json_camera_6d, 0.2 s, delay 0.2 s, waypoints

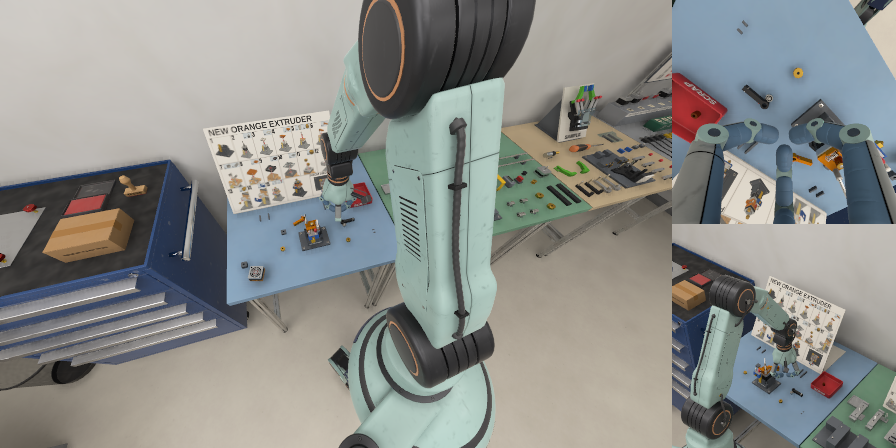R 6 -37 732, 0 57 82, -86 41 -29, 14, tips 0 -15 133, 13 7 133, -13 8 132. Base. Camera 678, 0 -58 -82
{"arm": {"position": [0.006, -0.037, 0.732], "rotation": [0.502, 0.708, -0.496, -0.865, 0.410, -0.290], "gripper": 0.014, "thumb": [0.000, -0.015, 0.133], "index": [0.013, 0.007, 0.133], "middle": [-0.013, 0.008, 0.132]}, "base": [0.000, 0.000, 0.000]}

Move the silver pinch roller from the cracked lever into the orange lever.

{"arm": {"position": [0.030, -0.015, 0.785], "rotation": [0.708, 0.581, -0.402, -0.706, 0.581, -0.404], "gripper": 0.014, "thumb": [0.000, -0.015, 0.133], "index": [0.013, 0.008, 0.133], "middle": [-0.013, 0.008, 0.133]}, "base": [0.000, 0.000, 0.000]}
